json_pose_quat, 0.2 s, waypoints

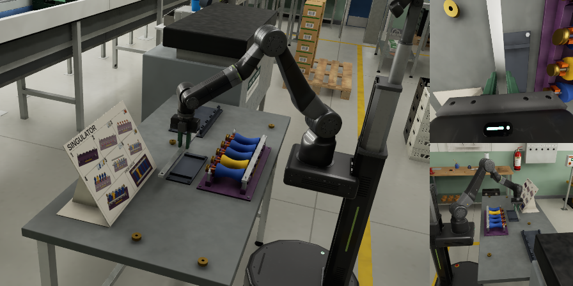R 583 229 86, 0 -1 -100, -100 0 0, 21. Base. Camera 82 1790 916, 21 -87 -44, -96 -28 9
{"arm": {"position": [0.583, 0.229, 0.086], "rotation": [0.003, 0.707, -0.707, 0.003], "gripper": 0.021}, "base": [0.000, 0.000, 0.000]}

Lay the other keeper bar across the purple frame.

{"arm": {"position": [0.560, 0.208, 0.117], "rotation": [0.002, 0.707, -0.707, 0.000], "gripper": 0.000}}
